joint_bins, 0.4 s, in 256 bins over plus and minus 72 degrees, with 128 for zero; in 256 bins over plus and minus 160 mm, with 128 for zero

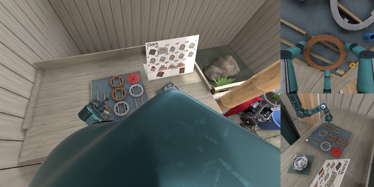R joints 3 0 113 -23 -80 -146, 423 -59 33, 0 0 -100, -78 63 0, 108, tips 0 -70 152, 51 29 152, -51 29 152. Torso joints 721. Base. Head -53 63. Camera 69 -50 776, 28 -36 -89, -79 -61 0

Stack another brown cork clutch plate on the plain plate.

135 130 143 126 109 126 161 128 128 128 128 128 128 128 128 128 128 128 128 128 128 128
